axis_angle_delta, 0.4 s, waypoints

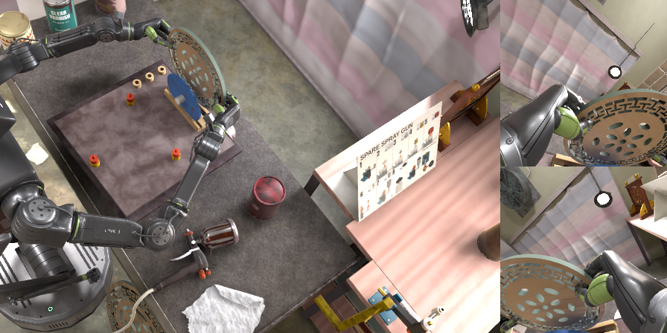R 712 -107 1098, 32 92 -24, 95 -30 9, 8, tips 14 31 124, 21 53 126, 5 54 125, -13 55 122, -28 59 109. L 697 147 1099, 43 -87 -25, -90 -42 -9, 8, tips 14 -31 124, 23 -53 126, 3 -54 125, -12 -56 122, -29 -55 109. Base. Camera 39 -782 2452, 39 27 -88, 79 -59 17

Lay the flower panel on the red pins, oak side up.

right position: 1.4 0.0 9.8; rotation: -0.02 0.97 -0.24 4.5; gripper: 0.0; thumb: 0.4 3.3 -1.3; index: -0.1 -1.8 -0.8; middle: 0.0 -0.7 -0.3; ring: 0.1 -0.5 -0.2; little: 0.0 -0.2 -0.1
left position: 1.0 0.0 9.8; rotation: -0.15 0.98 0.13 4.0; gripper: 0.0; thumb: 0.5 -3.3 -1.4; index: -0.4 1.9 -1.0; middle: 0.1 0.9 -0.5; ring: 0.1 0.5 -0.2; little: 0.3 0.2 -0.1
base: 0.0 0.0 0.0
